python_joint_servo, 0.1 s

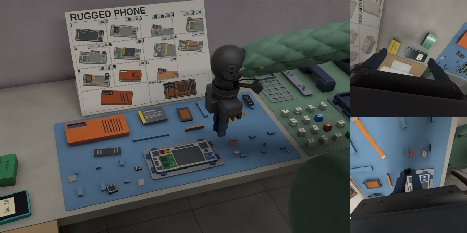R joints 116 52 -119 121 -81 75 -22, 660 -233 816, 0 -1 -100, -100 7 0, 16. L joints 109 59 -94 96 -80 101 -143, 784 423 997, 0 0 -100, 0 -100 0, 110. Torso joints 464. Camera 34 266 1506, 67 -38 -64, -47 -88 4
right.servo_j([2.017, 0.908, -2.077, 2.103, -1.417, 1.313, -0.392])
right.gripper.move(0.016)
left.servo_j([1.897, 1.035, -1.641, 1.672, -1.388, 1.759, -2.493])
left.gripper.move(0.110)
torso.move(0.464)

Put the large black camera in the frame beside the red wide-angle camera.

right.servo_j([1.995, 0.802, -2.052, 2.078, -1.402, 1.289, -0.282])
right.gripper.move(0.013)
left.servo_j([1.897, 1.037, -1.641, 1.674, -1.388, 1.758, -2.492])
torso.move(0.465)
